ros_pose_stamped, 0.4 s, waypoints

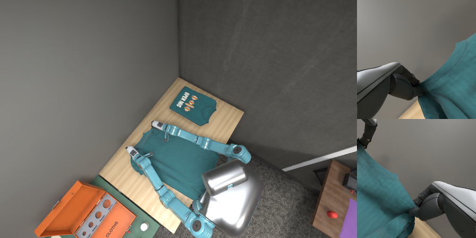R 767 -137 78, 49 4 -87, 87 6 49, 0, tips 16 39 125, 22 50 125, 4 48 126. L 794 110 84, 50 -4 -87, -87 6 -50, 0, tips 15 -43 124, 22 -52 126, 4 -49 125. Base. Camera 279 187 1385, 25 -34 -91, -83 -56 -2
right_pose: {position: {x: 0.7674, y: -0.1368, z: 0.0776}, orientation: {x: 0.660, y: 0.706, z: 0.188, w: 0.174}}
right_gripper: {position: 0.0000}
right_thumb: {thumb_x: 0.0158, thumb_y: 0.0386, thumb_z: 0.1248}
right_index: {index_x: 0.0217, index_y: 0.0496, index_z: 0.1254}
right_middle: {middle_x: 0.0036, middle_y: 0.0484, middle_z: 0.1261}
left_pose: {position: {x: 0.7938, y: 0.1102, z: 0.0843}, orientation: {x: -0.659, y: 0.706, z: -0.190, w: 0.175}}
left_gripper: {position: 0.0000}
left_thumb: {thumb_x: 0.0147, thumb_y: -0.0429, thumb_z: 0.1241}
left_index: {index_x: 0.0220, index_y: -0.0516, index_z: 0.1260}
left_middle: {middle_x: 0.0042, middle_y: -0.0490, middle_z: 0.1248}
base: {forward: 0.0000, left: 0.0000, turn_left: 0.000}

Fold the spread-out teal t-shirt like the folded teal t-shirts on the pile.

right_pose: {position: {x: 0.7668, y: -0.1361, z: 0.0803}, orientation: {x: 0.660, y: 0.706, z: 0.188, w: 0.175}}
right_thumb: {thumb_x: 0.0213, thumb_y: 0.0810, thumb_z: 0.0996}
right_index: {index_x: 0.0174, index_y: 0.0219, index_z: 0.1094}
right_middle: {middle_x: 0.0058, middle_y: 0.0326, middle_z: 0.1160}
left_pose: {position: {x: 0.7927, y: 0.1099, z: 0.0870}, orientation: {x: -0.660, y: 0.705, z: -0.190, w: 0.177}}
left_thumb: {thumb_x: 0.0214, thumb_y: -0.0825, thumb_z: 0.0999}
left_index: {index_x: 0.0177, index_y: -0.0222, index_z: 0.1093}
left_middle: {middle_x: 0.0048, middle_y: -0.0352, middle_z: 0.1167}
base: {forward: -0.0001, left: 0.0000, turn_left: 0.000}
